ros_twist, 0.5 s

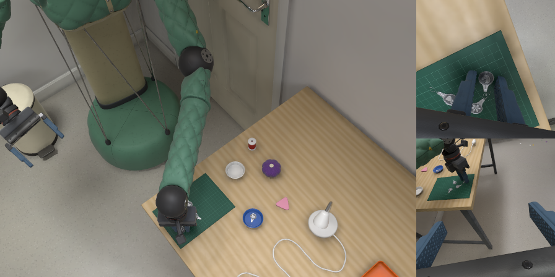R 639 -347 255, 79 33 -51, 37 -93 -3, 110. L 965 -93 15, 0 0 -100, -49 -87 0, 25. Camera 1488 -156 1347, -49 19 -85, 47 88 -8

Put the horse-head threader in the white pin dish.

right_twist: {linear: {x: 0.000, y: -0.001, z: 0.001}, angular: {x: 0.00, y: 0.00, z: 0.00}}
right_gripper: {position: 0.110}
left_twist: {linear: {x: 0.000, y: -0.001, z: -0.003}, angular: {x: 0.00, y: 0.00, z: 0.00}}
left_gripper: {position: 0.022}
